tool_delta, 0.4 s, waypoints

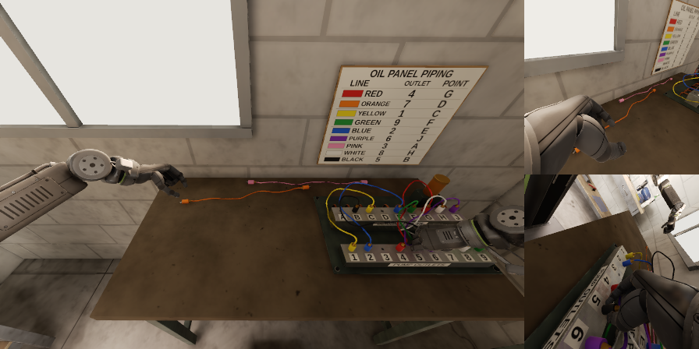R 446 516 260, 6 96 28, -100 5 6, 0, tips 3 31 102, 14 50 104, 6 38 53, -8 36 47, -18 35 43. L -232 393 375, 61 77 -19, -23 -6 -97, 16, tips 13 -19 104, 13 -60 105, 5 -36 62, -8 -34 56, -18 -33 50. Base. Head 0 42. Camera 571, 0 67 74, 100 0 0

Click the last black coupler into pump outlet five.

R500497508501500500500t514535479i506467478r500499501l500500500 L501498501499499501499t500500500i500500500m500500500r500500500l500500500 B500500500
